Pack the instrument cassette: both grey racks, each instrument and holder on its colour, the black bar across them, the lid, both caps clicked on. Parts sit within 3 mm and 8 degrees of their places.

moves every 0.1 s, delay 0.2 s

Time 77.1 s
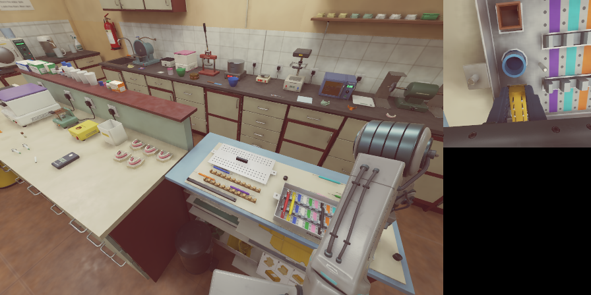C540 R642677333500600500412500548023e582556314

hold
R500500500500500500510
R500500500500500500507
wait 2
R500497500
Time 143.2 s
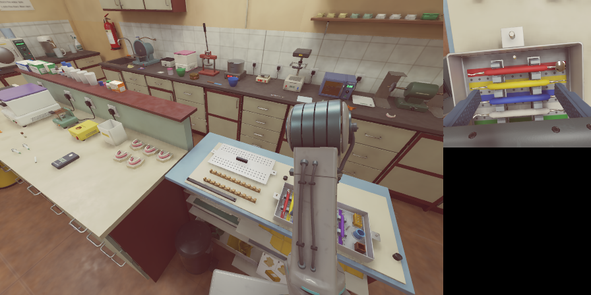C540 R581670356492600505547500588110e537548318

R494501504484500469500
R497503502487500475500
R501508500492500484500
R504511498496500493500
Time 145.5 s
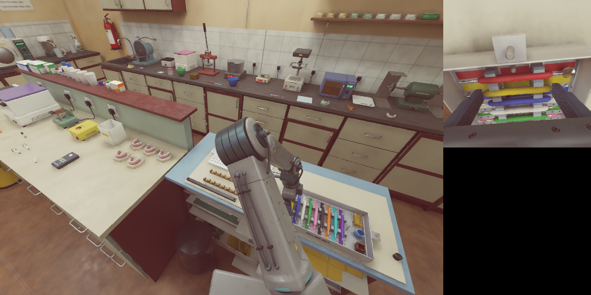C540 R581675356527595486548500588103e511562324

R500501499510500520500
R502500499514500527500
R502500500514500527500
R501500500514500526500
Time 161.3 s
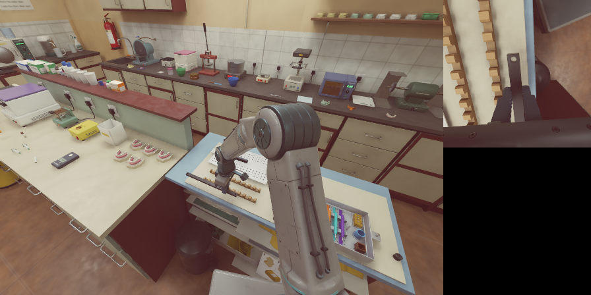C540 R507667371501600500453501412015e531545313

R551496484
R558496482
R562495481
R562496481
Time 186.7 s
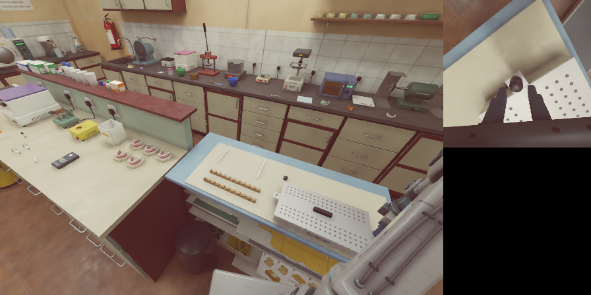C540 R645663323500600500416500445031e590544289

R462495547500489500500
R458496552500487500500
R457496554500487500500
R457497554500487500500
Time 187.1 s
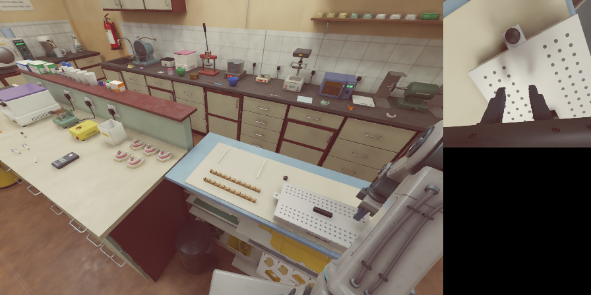C540 R631661341501600500426500433034e584543296

R457499554500487500500
R456500554500487501500
R457501554500487501500
R457504553500487500500
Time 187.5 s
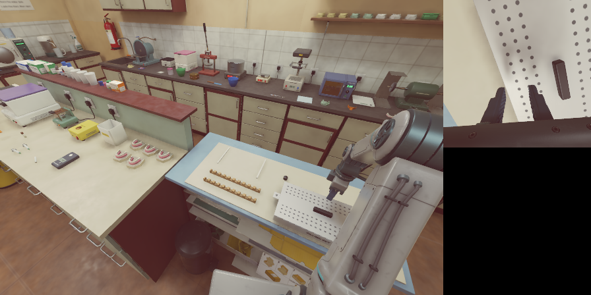C540 R614660363501600500439500421034e578546305

R457510554501487500500
R458516551501487500500
R463522546500489500500
R470523538500491500500
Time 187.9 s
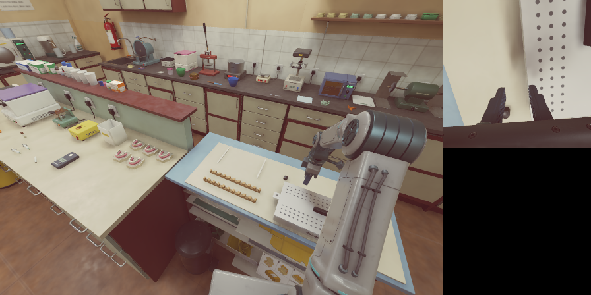C540 R597664384500600500454500411034e573554317

R478519529500493500500
R486512519501495500500
R493505508
R498501502
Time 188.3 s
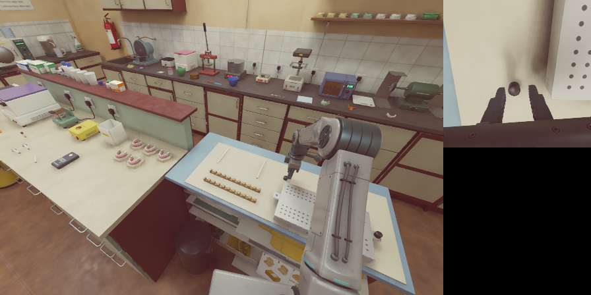C540 R587671397501600499464500407034e570563327

hold
hold
R500506500
R500511500
R500516500
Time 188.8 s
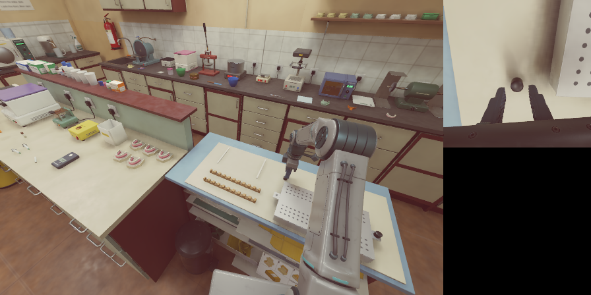C540 R586672398501600500464500407034e570563327

R500516500
R500514500
R500509500
R500504500
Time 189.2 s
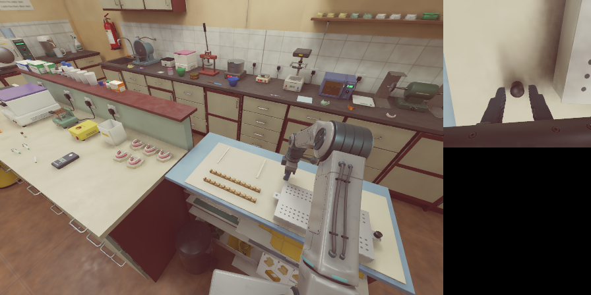C540 R586678398501600500464500407034e571567330

R500502500500500500466
R500501500
hold
hold
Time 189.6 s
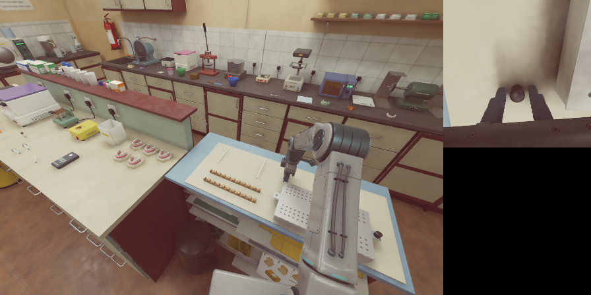C540 R586680398501600500464500407021e571567330

R500499500
R500494500
R500486500
R500476500
R499469499
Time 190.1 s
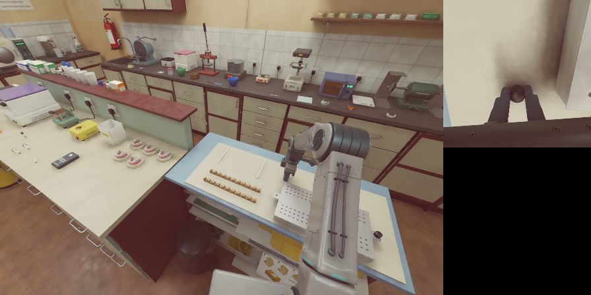C540 R586678398501600500464500407021e571566329

R495466493
R490467485500499500500
R482476475500497500500
R476486466500496500500
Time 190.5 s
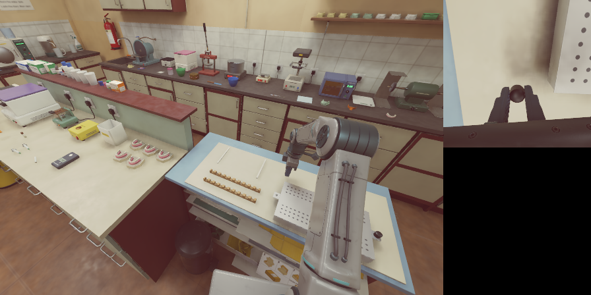C540 R585666396501600500465500407021e568558323

R469494458499495500500
R466496453499494500500e480471472
R467499454499494500500
R471501459500495500500
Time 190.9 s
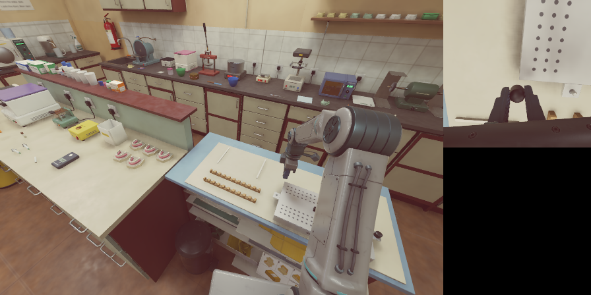C540 R574661382501600500470500405021e562546313

R478503470
R485502479500498501500
R493501490
R498501496499499500500
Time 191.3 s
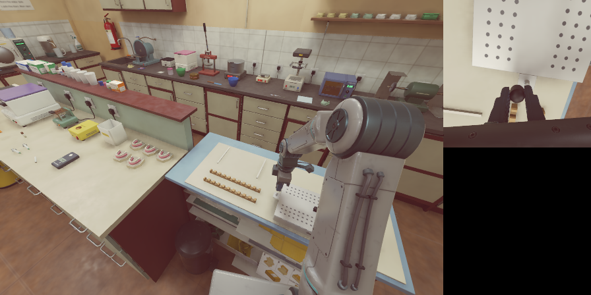C540 R564661367501600501476501403021e557540306

hold
hold
hold
R501501500
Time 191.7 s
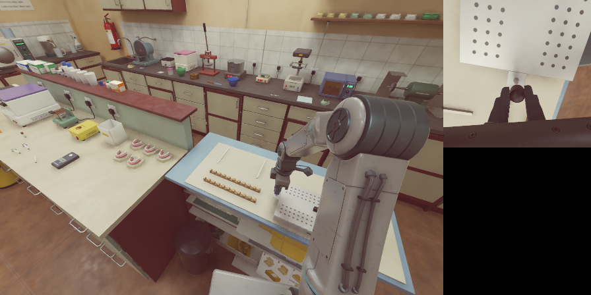C540 R563662365501600500477500403021e557539305

R502503500
R503504500
R503505499
R503505499
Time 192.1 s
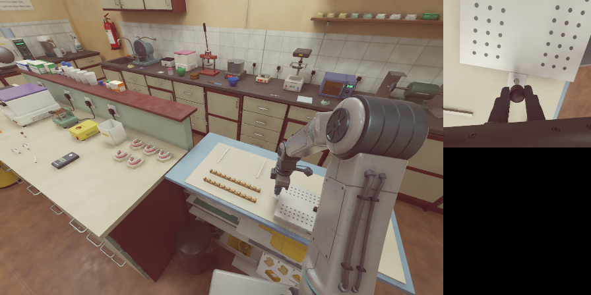C540 R563663366501600500477500403021e558540306

R503506499
R502505500
R501505500
R500505500
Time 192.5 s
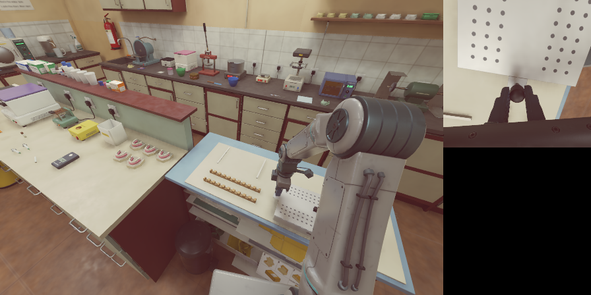C540 R564665365501600500477500403021e558541307

R500506500
R500506500
R500506500
R500505500
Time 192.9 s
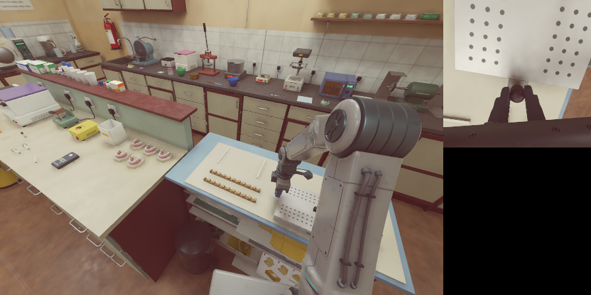C540 R564667365501600500477500403021e559542308

R500503500
R500501500
hold
hold
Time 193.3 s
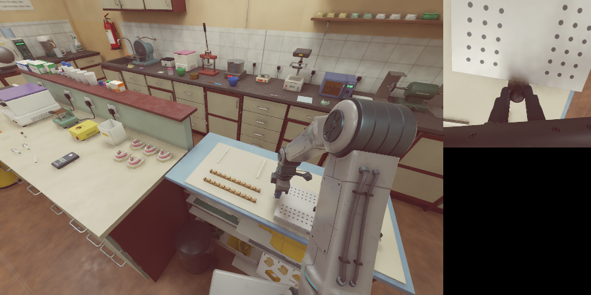C540 R564669365501600500477500403021e559542309

R500500500500500500510
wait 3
R500498500
R500493500
R500489500
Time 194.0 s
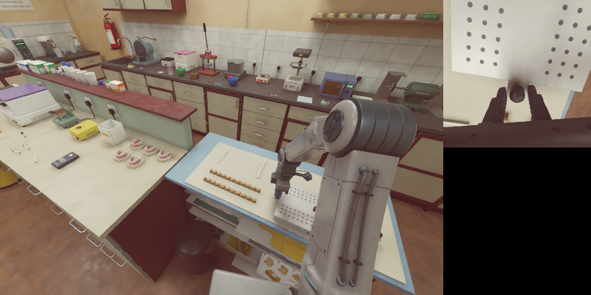C540 R564669365501600500477500403031e559542309

R500490500
R500493500
hold
R500499500500500500469
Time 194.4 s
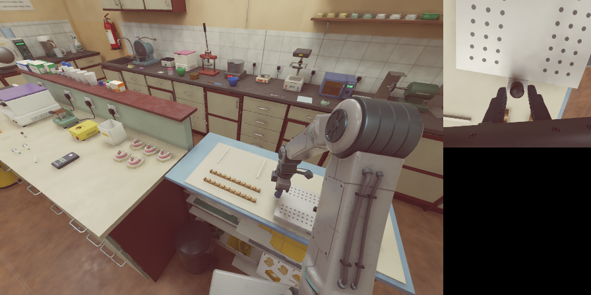C540 R564665365501600500477500403031e558541307

hold
hold
hold
hold
